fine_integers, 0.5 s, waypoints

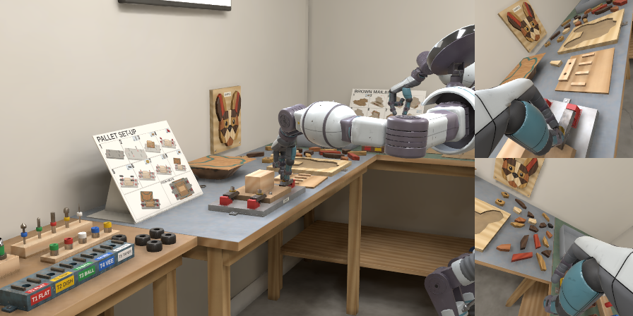R 569 -332 224, -1 0 -100, 100 -1 -1, 14, tips 22 34 153, 23 82 155, 8 55 93. L 558 554 74, 1 0 -100, -89 45 -1, 0, tips 26 -45 153, 24 -72 155, 9 -54 80. Base. Camera -806 2355 555, 65 -74 -18, -75 -66 -1
56888,-33180,22414,-22249,-22119,59,1368,2175,3421,15312,2294,8172,15455,828,5486,9286,55793,55355,7414,-16384,26699,-13,0,2587,-4535,15304,2401,-7212,15507,887,-5450,7963,0,0,0

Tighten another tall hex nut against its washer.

56907,-33233,22384,-22245,-22114,54,1402,2191,3424,15313,2282,8156,15449,832,5509,9231,55805,55388,7412,-16083,26852,-30,56,2381,-8130,13605,3207,-3477,13626,886,-5600,7853,-3,3,-1
